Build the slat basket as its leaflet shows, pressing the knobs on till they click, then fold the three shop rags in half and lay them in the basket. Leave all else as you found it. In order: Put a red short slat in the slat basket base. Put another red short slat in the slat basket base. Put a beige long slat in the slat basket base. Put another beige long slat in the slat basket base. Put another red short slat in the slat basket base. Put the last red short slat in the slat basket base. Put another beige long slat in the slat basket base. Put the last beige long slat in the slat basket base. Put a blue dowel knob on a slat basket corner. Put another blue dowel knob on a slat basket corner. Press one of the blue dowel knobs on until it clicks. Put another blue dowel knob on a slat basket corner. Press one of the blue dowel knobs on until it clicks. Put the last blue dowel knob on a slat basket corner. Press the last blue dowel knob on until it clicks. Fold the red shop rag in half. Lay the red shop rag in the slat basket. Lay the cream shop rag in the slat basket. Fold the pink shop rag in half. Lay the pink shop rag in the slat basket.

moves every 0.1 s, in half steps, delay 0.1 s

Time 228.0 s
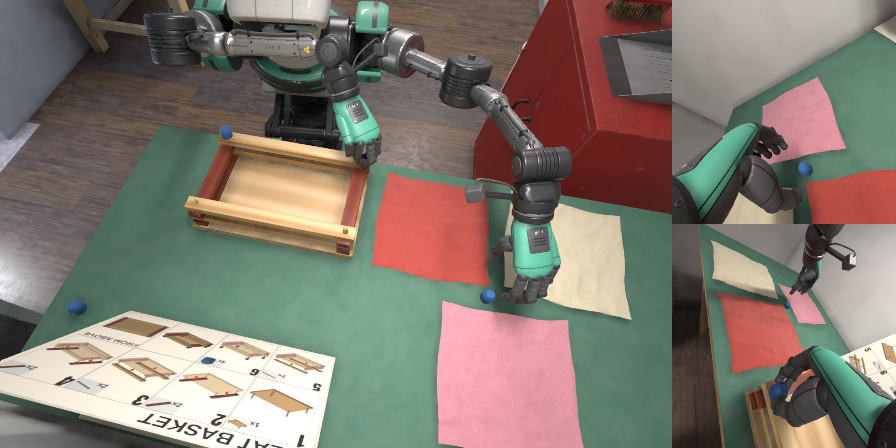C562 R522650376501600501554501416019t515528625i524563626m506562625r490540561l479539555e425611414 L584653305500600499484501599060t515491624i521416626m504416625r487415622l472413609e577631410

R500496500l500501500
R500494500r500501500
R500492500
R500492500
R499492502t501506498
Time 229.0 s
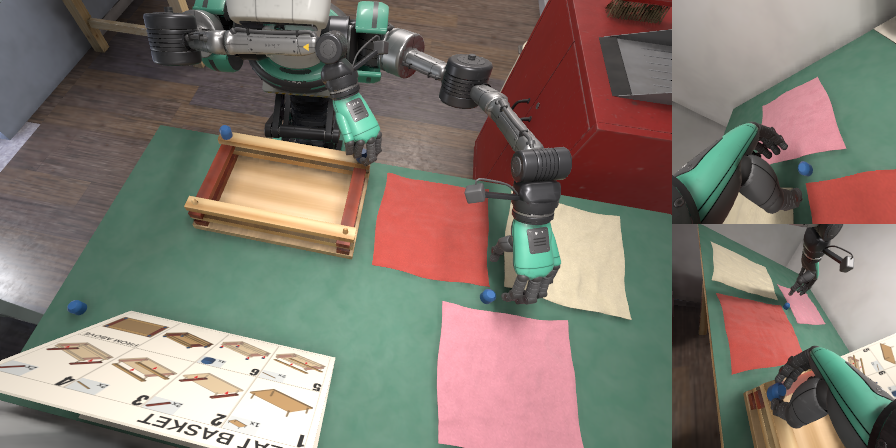C562 R522649376501600501554501416020t515528624i524563626m506562625r490541559l478540554e425611414 L584653305500600499484501599060t515491624i521416626m504416625r487415622l472413609e577631410

Rt500503499i500498499m500499499
Rt500500499i501500500m500500501
Rt500499500i500501500m500501500
Rt500499500i500502500m500502500
Rt500498500i499503500m500503499
Rt500497500i500503500m500503500
Rt500492500i500509500m500510500r500500502l500500502
Rt500492500i500510500m500511500r500499505l500500503
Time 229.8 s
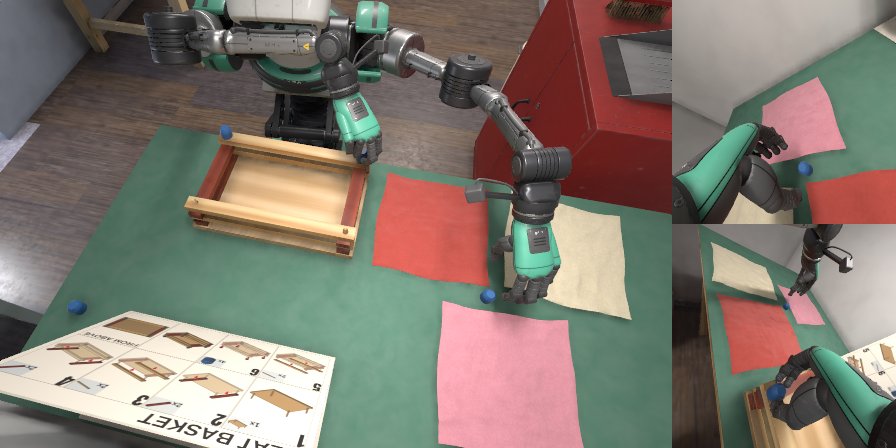C562 R522648376501600501554501416026t515525624i524567626m506566625r490541559l478540554e425611414 L584653305500600499484501599060t515491624i521416626m504416625r487415622l472413609e577631410

Rl500500503
Rr500499504
R500498500l500500502
Rl501499503
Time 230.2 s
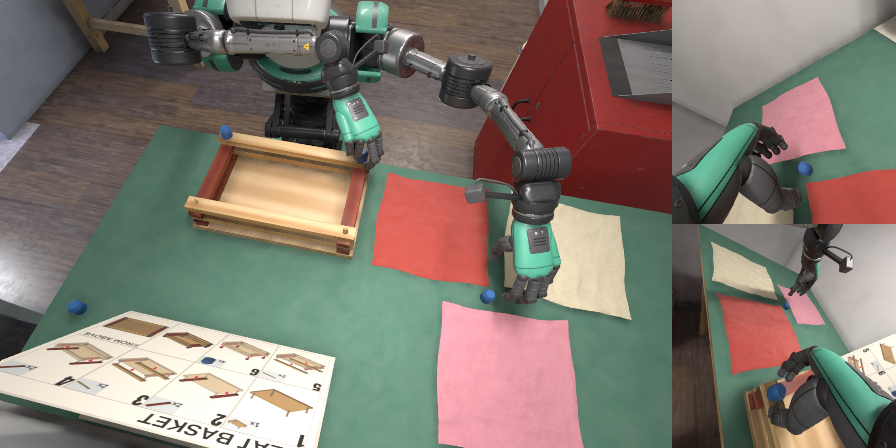C562 R522648376501600501554501416044t515517624i524576626m506576625r490540565l478540557e425611414 L584653305500600499484501599060t515491624i521416626m504416625r487415622l472413609e577631410

Rr500500501
Rl501499501
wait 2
Li500498500
Lt500505501i501493501m500496501r500506499l500502500
Lt500513501i501486501m501489501r501527489l502519499
Lt501518499i502483499m502483500r502543465l506542485
Lt501516498i502487498m502483499r502535450l506545462
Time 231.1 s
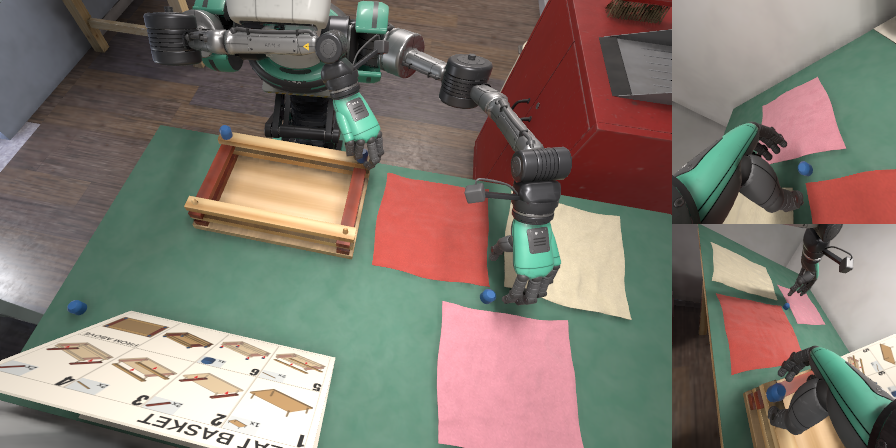C562 R522648376501600501554501416045t515517624i524577626m506577625r490540566l479539559e425611414 L584653305500600499484501599072t514496625i522408627m504411626r488425619l473419610e577631410

Li501493498m501488499r502516459l504527456
Lt500504499r501502479l500505469
Li500499500l500499488
Lr500500498l501500496
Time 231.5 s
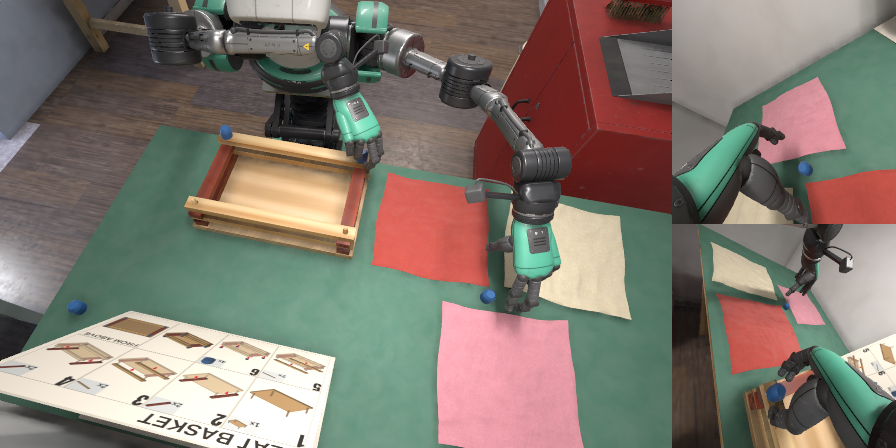C562 R522648376501600501554501416045t515517624i524577626m506577625r490540566l479539559e425611414 L584653305500600499484501599096t515512623i523396625m506394625r490460568l478462565e577631410

R499496502 Ll501500498
R499492502 Ll501500498
R500486500 Lt500499500i500501500m500501500
R500478500 Ll500500499
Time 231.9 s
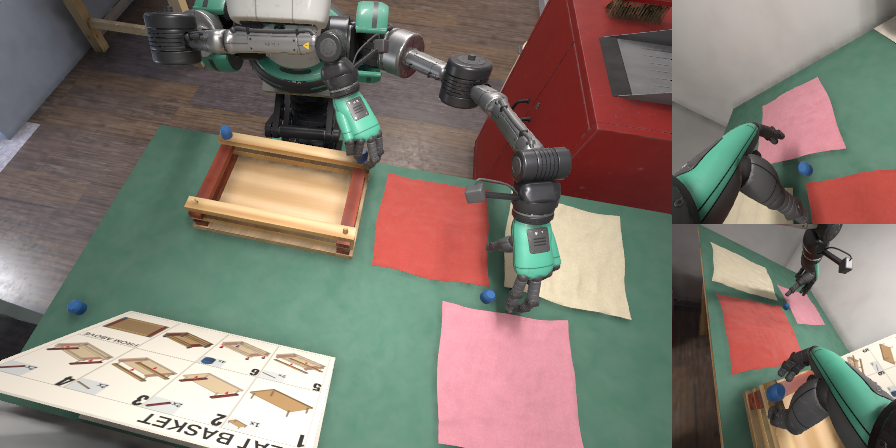C562 R522648376501600501554501416045t515517624i524577626m506577625r490540566l479539559e425610415 L584653305500600499484501599096t515512623i523394624m506394625r490460566l479461561e577631410

R498468499 Li500503501l500499499
R494462498500502500500 L500502500t500498501m500503500
R485464495500504500500 L500504500t500495501i500505501m500505500
R469470491500506500500 L500506500m500505500
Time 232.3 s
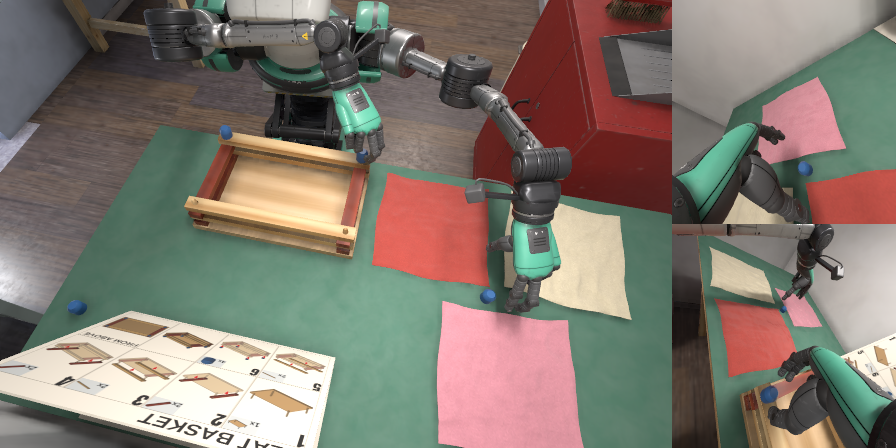C562 R522642376501600501553501416045t515517624i524577626m506577625r490540566l479539559e426609415 L584653305500600499484501599096t515511623i523397625m506395625r490460566l479461560e577631410

R451478483500508500500e467490507 L501506498t500494501i500505500m500505500
R434488476500512500500e452494506 L501508498t500498501i501500500m500501500
R423494472500514500500e444498506 L501508498t500491501i500503500m500504500r500500499l500500499
R417498470500514500500e441500507 L500510500t500499500i500502500m500502500r500499500
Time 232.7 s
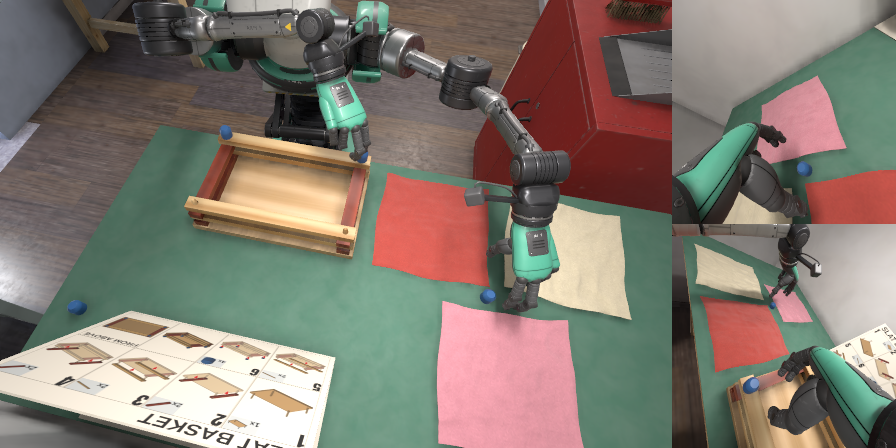C562 R513637373501600501548500412045t515517624i524577626m506577625r490540566l479539559e419607417 L584655305500600499484501599088t515505625i523402626m506401625r490460566l479461560e577631410

R414498467499514502500 L501510498t500499499i500504500m500505500r500499500
R414500467499516502500 L501510498t500500499i500504500m500505500r500500501
R414500467500516500500 L501508498i500504500m501505500
R413498469500516500500 L501508498t500496500i500504500m501505500
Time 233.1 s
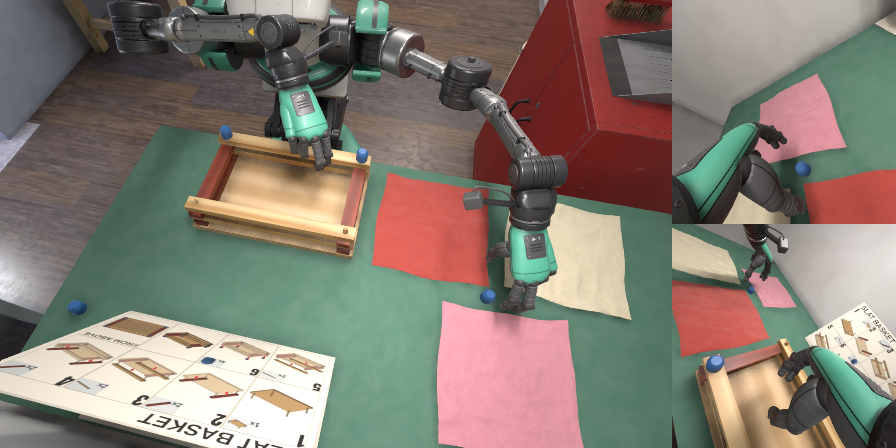C562 R495637366501600501539500408045t515517624i524577626m506577625r490540566l479539559e407608418 L584657304500600500484500599081t515502625i524406626m506405625r490459566l479461559e578632410

R413498469499516502500 L501510498t500495500i500504500m500505500
R413500469499516502500e455504518 L501510498i500504500m500505500
R414500467502516501500 L501510498t500496500i500504500m500505500
R414498467502516501500 L500508500t500496500i500504500m500505500
